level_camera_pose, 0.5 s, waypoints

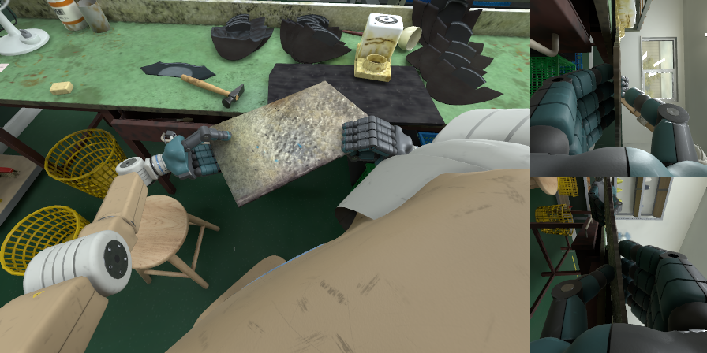R 250 496 431, -97 -12 21, 11 -99 -3, 2, tips 0 -18 179, 43 9 183, 14 9 183, -14 9 183, -43 9 183. L -124 508 432, 92 -3 40, -3 -100 -1, 15, tips 0 24 180, 43 -17 184, 14 -17 184, -14 -17 184, -43 -17 184. Camera 1269, 0 85 52, 100 0 0
R562624358403488521511401497002t500500500i500500500m500500500r500500500l500500500 L469627358592497540497400499015t500500500i500500500m500500500r500500500l500500500

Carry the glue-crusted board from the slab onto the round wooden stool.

R562624358403488521511401498000t500524489i500490496m500490496r500490496l500490496 L469627358592497540497400499002t500491499i500508500m500508500r500508500l500508500
